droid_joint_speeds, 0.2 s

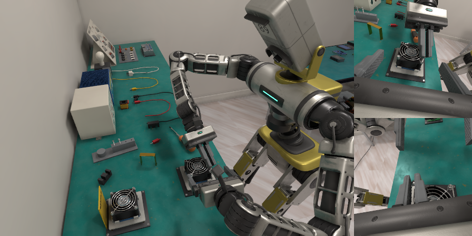R joints 94 37 -107 115 -56 24 -44, 364 55 107, -7 83 -55, 100 9 1, 8. L joints 30 33 -11 103 -73 92 -55, 408 119 137, -11 -92 -37, -99 13 0, 110. Torso joints 367. Base. Camera 649 517 694, -28 -76 -59, -93 37 -3

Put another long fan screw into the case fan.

[-0.09, -0.02, -0.03, -0.03, -0.05, -0.05, -0.05, 1.00, 0.00, 0.00, 0.00, 0.00, 0.00, 0.00, 0.00, 0.00, 0.000, 0.000, 0.000, 0.00]
